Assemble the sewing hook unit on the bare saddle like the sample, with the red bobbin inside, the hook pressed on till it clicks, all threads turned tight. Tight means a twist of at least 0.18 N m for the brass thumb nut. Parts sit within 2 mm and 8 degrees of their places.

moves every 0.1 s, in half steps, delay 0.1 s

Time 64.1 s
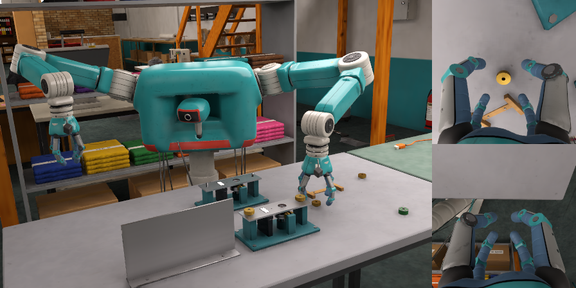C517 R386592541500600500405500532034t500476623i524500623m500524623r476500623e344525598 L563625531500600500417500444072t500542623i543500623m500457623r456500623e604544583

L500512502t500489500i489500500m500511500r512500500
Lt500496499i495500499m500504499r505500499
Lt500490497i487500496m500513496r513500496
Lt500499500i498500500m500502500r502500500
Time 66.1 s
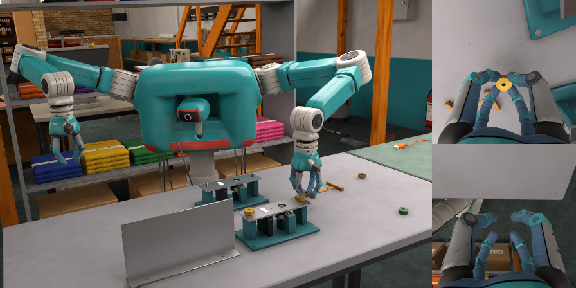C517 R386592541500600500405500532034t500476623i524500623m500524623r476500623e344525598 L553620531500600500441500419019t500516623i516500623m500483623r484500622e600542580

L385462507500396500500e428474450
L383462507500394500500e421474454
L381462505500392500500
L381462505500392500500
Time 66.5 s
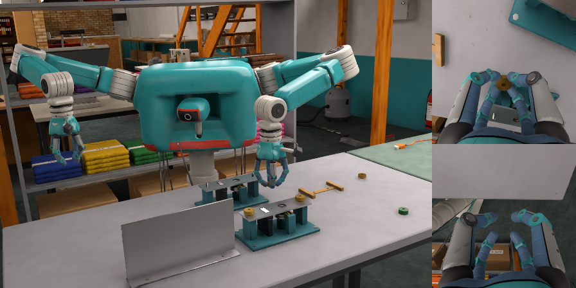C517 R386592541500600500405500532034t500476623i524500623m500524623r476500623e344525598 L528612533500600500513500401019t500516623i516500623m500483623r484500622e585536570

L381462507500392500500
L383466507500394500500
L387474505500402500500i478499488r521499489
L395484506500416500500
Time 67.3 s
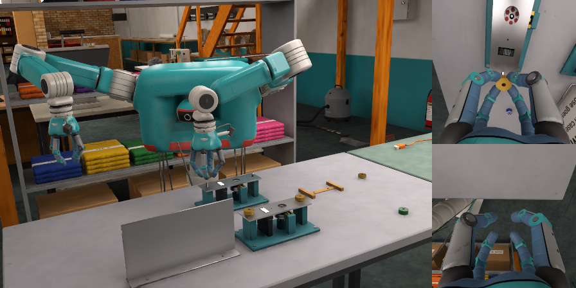C517 R386592541500600500405500532034t500476623i524500623m500524623r476500623e344525598 L486606534501600501599500484019t500516623i516500623m500483623r484500623e550531560

Li479499488r521499489
Li479499488r521499488
L500498502500498502500i479499488r521499488
L500500502500486500500i479499488r521499488
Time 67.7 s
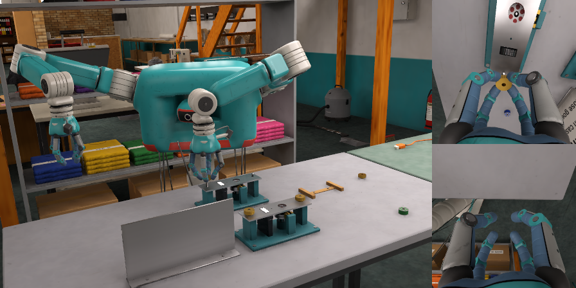C517 R386592541500600500405500532034t500476623i524500623m500524623r476500623e344525598 L485607534500600500599500487019t500516623i516500623m500483623r484500623e549532560

L498504502498474500500i479498488r521498488
L498504502498478500500i479498488r521498488
L500504504i479498488r521498488
L500502502i479498488r521498488
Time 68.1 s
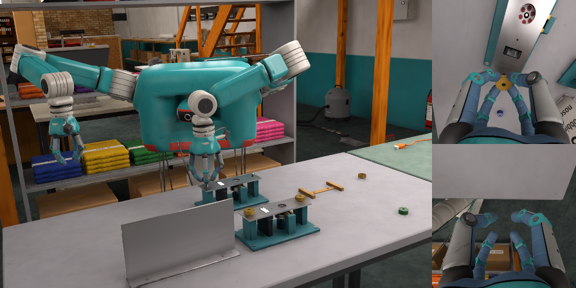C517 R386592541500600500405500532034t500476623i524500623m500524623r476500623e344525598 L485608534500600500600500500019t500516623i516500623m500483623r484500623e549532560

L500502502i479498488r521498488
L500502502i479498488r521498488
L500502502i479498488r521498488
L500504502i479498488r521498488
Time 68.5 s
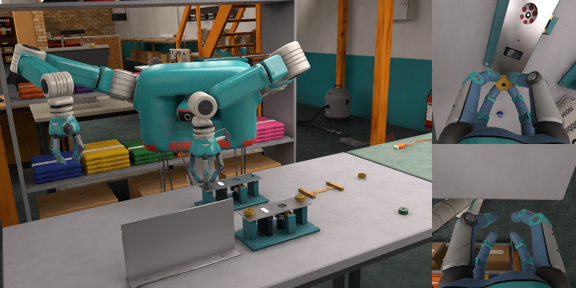C517 R386592541500600500405500532034t500476623i524500623m500524623r476500623e344525598 L485609534500600500600500500019t500516623i516500623m500483623r484500623e548532560

L500506502i479498488r521498488
L500506502i479498488r521498488
L500502502i479498489r521498489
Li479498489r521498489
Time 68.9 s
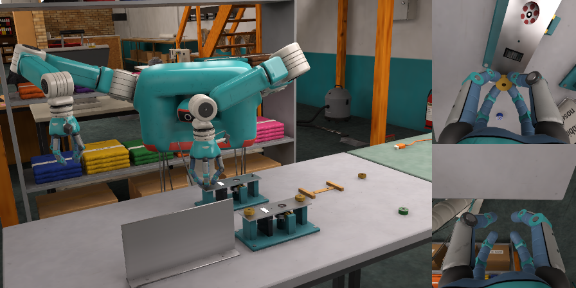C517 R386592541500600500405500532034t500476623i524500623m500524623r476500623e344525598 L485610534500600500600500500019t500516623i516500623m500484623r484500623e548533560

Li479498489r521498489
Li479498489r521498489
Li479498489r521498489
L500500502500502500500i479498488r521498488
L500500502500514500500i479498488r521498488
L500500502500532500500i479498488r521498488
L500500502500566500500i479498488r521498489
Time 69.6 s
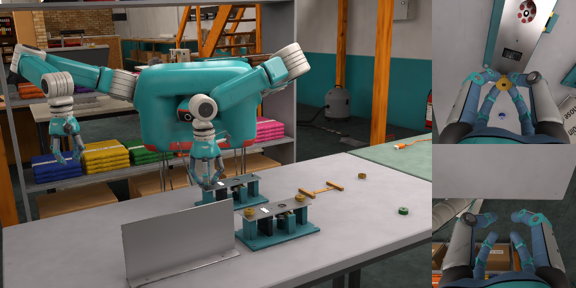C517 R386592541500600500405500532034t500476623i524500623m500524623r476500623e344525598 L485610534500600500600500493019t500516623i516500623m500483623r484500623e548533560

L500500502500598500500i479498488r521498489
L500500502502612500500i479498488r521498489
L500500502502616500500i479498488r521498489e502516496
L500500502500618500500i479498488r521498488
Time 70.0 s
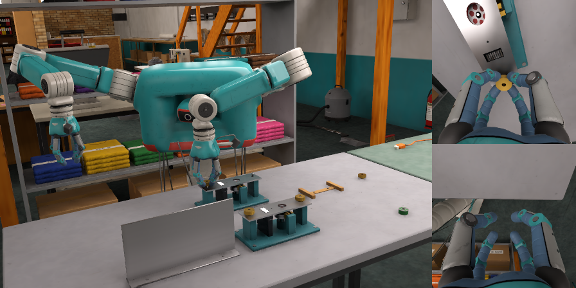C517 R386592541500600500405500532034t500476623i524500623m500524623r476500623e344525598 L485610534500600500571500430019t500516623i516500623m500483623r484500623e550536559

L500500502500618502500i479498488r521498488
L500500502500618502500i479497488r521497488
L500500502500616500500i479497489r521497489
L500500504500618500500i479497489r521497489
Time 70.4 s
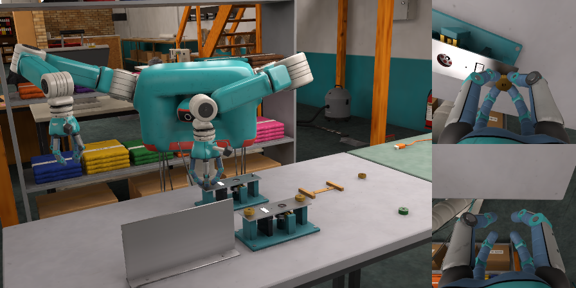C517 R386592541500600500405500532034t500476623i524500623m500524623r476500623e344525598 L485611534500600500492500400019t500516623i516500623m500483623r484500623e551539558

L500500504500618500500i479497489r521497489
L500500502500616502500i479497488r520497489
L500500502500616502500i478497488r521497489
L500500502500616500500i478497488r521497489
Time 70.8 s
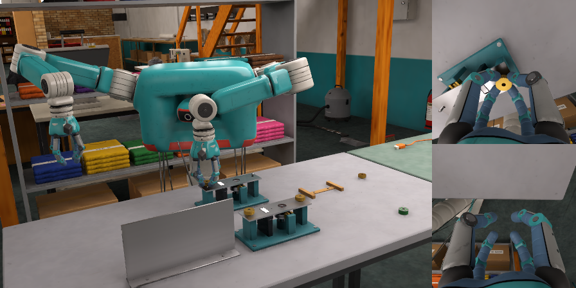C517 R386592541500600500405500532034t500476623i524500623m500524623r476500623e344525598 L485611534500600500419500441019t500516623i516500623m500483623r484500623e552542558

L500500502500618500500i479497488r521497489
L500500502500618500500i479497488r521497489e502504500
L502500502500616502500i479497488r521497489
L500500502500616500500i479497488r521497488
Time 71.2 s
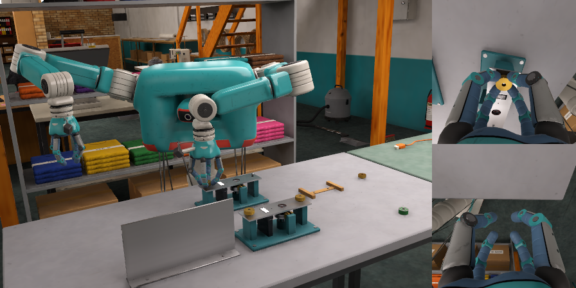C517 R386592541500600500405500532034t500476623i524500623m500524623r476500623e344525598 L485611534500600500403500524019t500516623i516500623m500483623r484500623e552544558

L500500502500618500500i479497488m500522487r521497488
L500500502500618500500i479497488r521497488
L500500502500616500500i479497489r521497489
L500500502500618500500i479497489r521497489
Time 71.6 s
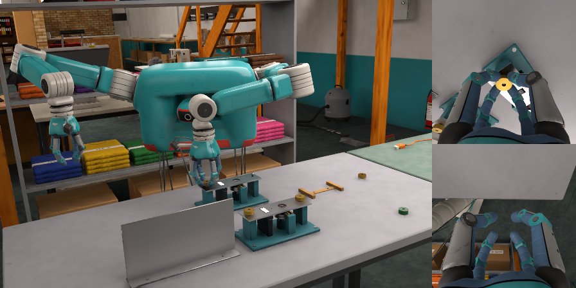C517 R386592541500600500405500532034t500476623i524500623m500524623r476500623e344525598 L485611534500600500456500590019t500516623i516500623m500483623r484500623e553546558

L500500502502618502500i479497489r521497489
L500500502502618500500i479497488r521497488
L500500502500616500500i479497488r521497488
L500500502500616502500i479497488r521497488
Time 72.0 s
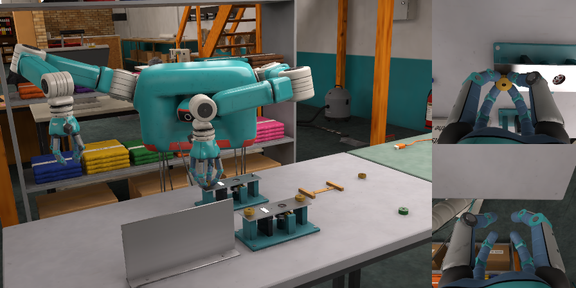C517 R386592541500600500405500532034t500476623i524500623m500524623r476500623e344525598 L485611534500600500539500592019t500516623i516500623m500484623r484500623e553548558

L500500502500612502500i479497489m500521488r521497489
L500500502500574500500i479497489r521497489
Li479497488r521497488
L500500502500506500500i479497488r521497489
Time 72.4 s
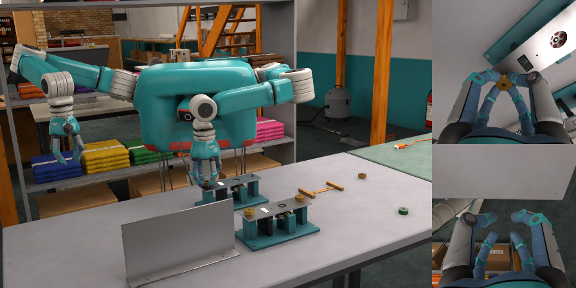C517 R386592541500600500405500532034t500476623i524500623m500524623r476500623e344525598 L485611534500600500587500550019t500516623i516500623m500483623r484500623e553549558

Li479497488r521497489
L500498502500500500500i479497488r521497488
Li479497488r521497488
Li479497488r521497488
Li479497488r521497488
Li479497488r521497489
Li479497488r521497489
Li479497488r521497489
Li479497488r521497488
Li479497488r521497488
L500498502500498500500t500493497i489498495m500511495r511498495
L500500502500496500500t500501500i499500500m500501500r501500500
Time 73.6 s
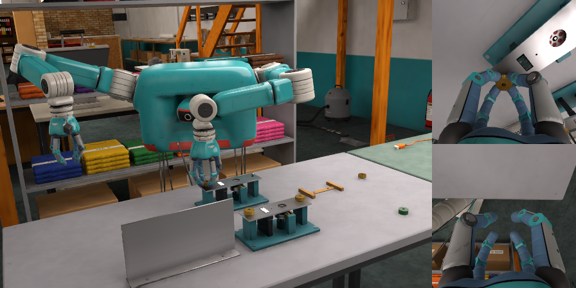C517 R386592541500600500405500532034t500476623i524500623m500524623r476500623e344525598 L485611534500600500587500549019t500516623i516500623m500483623r484500623e553549558

L500500502500486500500t500501500i501500500m500499500r499500500
L500502502500470500500t500502500i503500500m500498500r498500500
L500500502500442498500t500503500i503500500m500497500r497500500
L500498502500412498500
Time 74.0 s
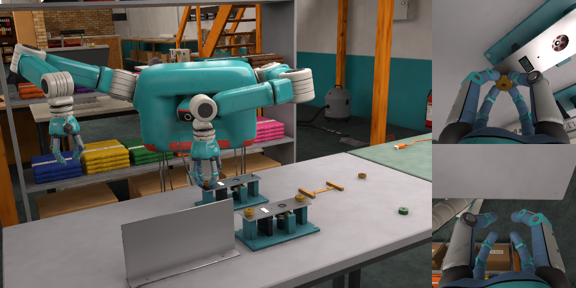C517 R386592541500600500405500532034t500476623i524500623m500524623r476500623e344525598 L485611534500600500581500559023t500518623i518500624m500481623r481500623e553549558

L500496500500394500500i502500500m500498500
L500498500500388500500i502500500r498500500
L500498500500386500500t500501500
L500496502500386500500
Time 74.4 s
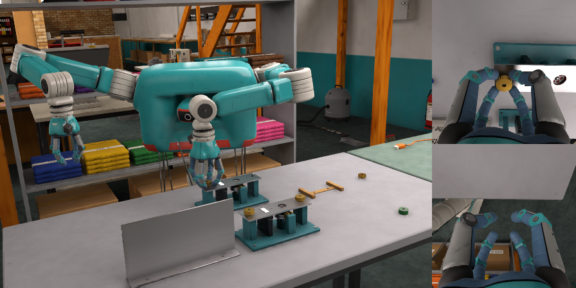C517 R386592541500600500405500532034t500476623i524500623m500524623r476500623e344525598 L485611534500600500520500598028t500521623i521500623m500479623r479500624e553549558

L500496502500386498500t500501500
L500496502500388498500
L500496502498388500500
Re500500500 L502496502498386500500e500486502
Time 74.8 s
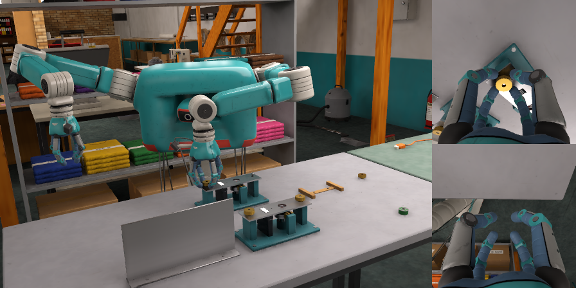C517 R386592541500600500405500532034t500476623i524500623m500524623r476500623e344525598 L485611534500600501439500580029t500522623i522500624m500479623r478500624e553548558

L502498502500386498500
L500498502500388500500
L498498502500386500500
L500496502500386498500
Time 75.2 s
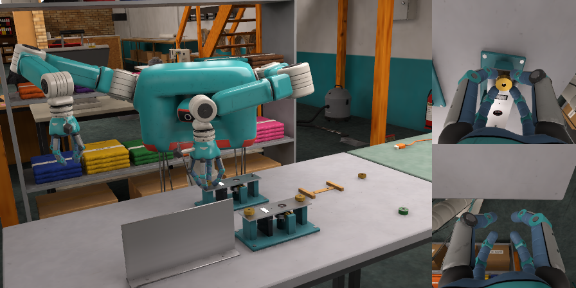C517 R386592541500600500405500532034t500476623i524500623m500524623r476500623e344525598 L485611534500600500400500507030t500522623i522500624m500479623r478500624e553546558

L500496502500386498500
L500496502498386500500
L500498502498388500500
L500498502500388500500e498486502
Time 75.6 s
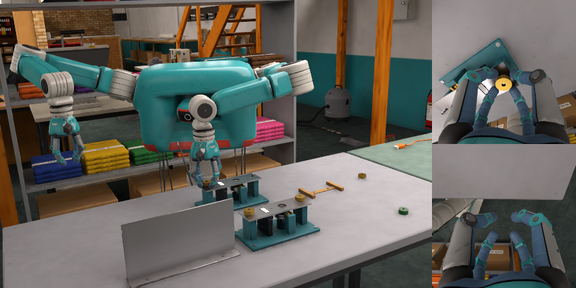C517 R386592541500600500405500532034t500476623i524500623m500524623r476500623e344525598 L485611534500600500429500429030t500522623i522500624m500479623r478500624e552544558

L500496502500386500500
L500496500500386498500
L500498502500388498500
L500496502500388500500
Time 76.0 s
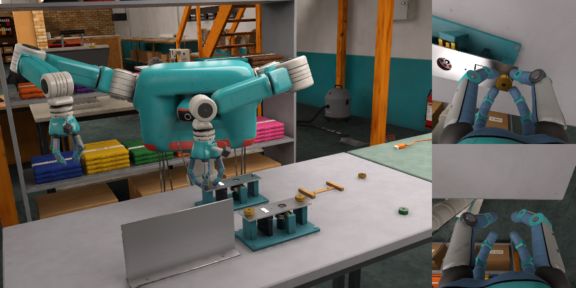C517 R386592541500600500405500532034t500476623i524500623m500524623r476500623e344525598 L485611534500600500507500400030t500522623i522500624m500479623r478500624e551541558

L502498502500386500500
L500498502500386500500
L500496502500386498500
L500496502500388498500e488480503
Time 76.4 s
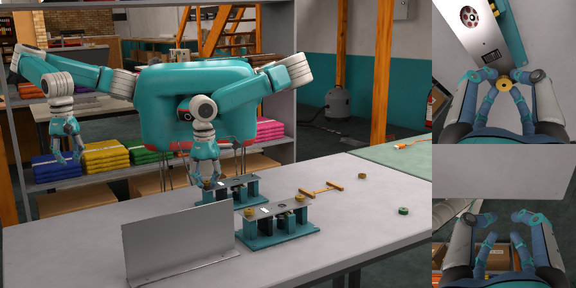C517 R386592541500600500405500532034t500476623i524500623m500524623r476500623e344525598 L485611534500600500579500439030t500522623i522500624m500479623r478500624e551539559

L500496502500412500500
L500496502500456500500
hold
L500498500
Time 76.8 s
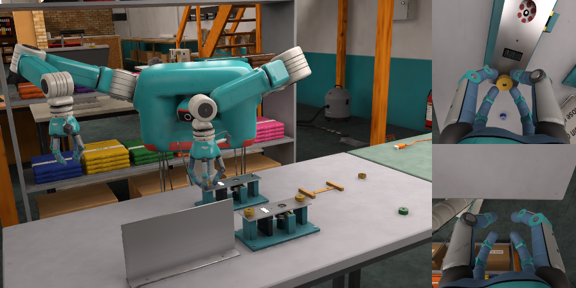C517 R386592541500600500405500532034t500476623i524500623m500524623r476500623e344525598 L485611534500600500600500496030t500522623i522500624m500479623r478500624e549536559

hold
L500498502500510500500t500495500i494500500m500505500r506500500
L500498502498524500500
L500496502498552500500t500495500i494500500m500505500r506500500
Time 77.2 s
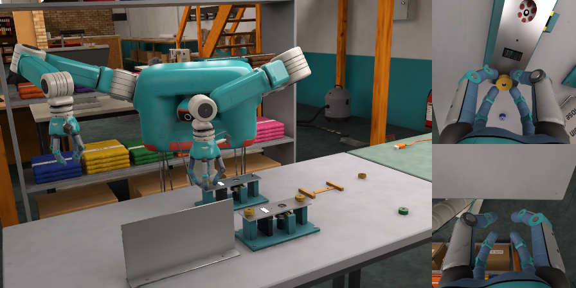C517 R386592541500600500405500532034t500476623i524500623m500524623r476500623e344525598 L485611534500600500600500493028t500521623i521500624m500479623r479500624e549536559

L502496502500586502500t500499500i498500500m500506500r506500500
L500498500502608502500t500496498i493500497m500506497r507500497
L500498502500614500500t500490495i485500492m500513493r515500492
L500498502498614500500t500485492i478500487m500521487r521500487
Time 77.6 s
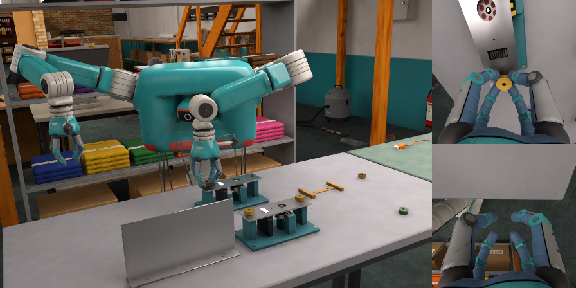C517 R386592541500600500405500532034t500476623i524500623m500524623r476500623e344525598 L485611534500600500580500440022t500518624i518500624m500483624r482500625e550538559

L500498502500614500500t500485492i477500487m500521488r522500487
L500496502500616500500
L500496502500616502500
L500496502500616502500
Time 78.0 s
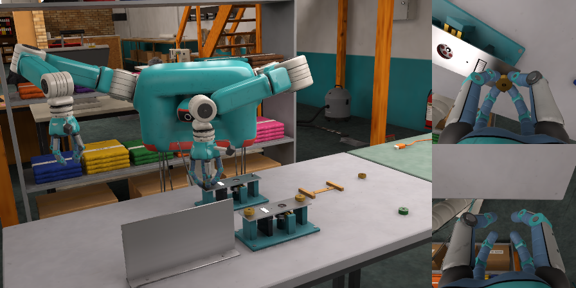C517 R386592541500600500405500532034t500476623i524500623m500524623r476500623e344525598 L485611534500600500507500400019t500517623i516500623m500484623r484500623e551541558

L500496502500614502500
L500496502500614500500
L500496502500614500500
L500496502500616502500
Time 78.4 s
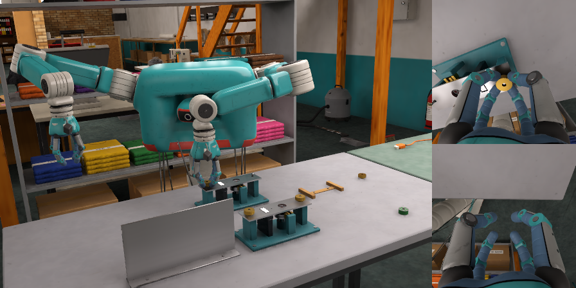C517 R386592541500600500405500532034t500476623i524500623m500524623r476500623e344525598 L485611534500600500429500430019t500517623i516500623m500484623r484500623e552544558

L500496502500616502500
L500496502500614500500
L500496502500614500500
L500496502500616502500
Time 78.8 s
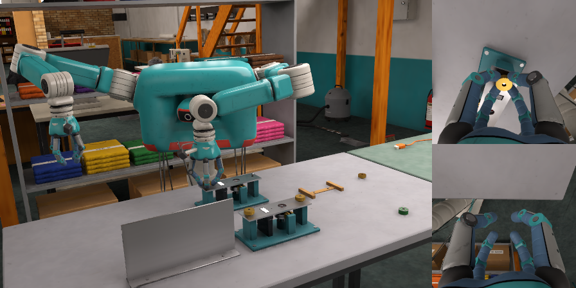C517 R386592541500600500405500532034t500476623i524500623m500524623r476500623e344525598 L485611534500600500400500508019t500517623i516500623m500484623r484500623e553546558

L500496502500616502500
L500496502500614500500
L500496502500616500500
L500496502500616500500e500500500
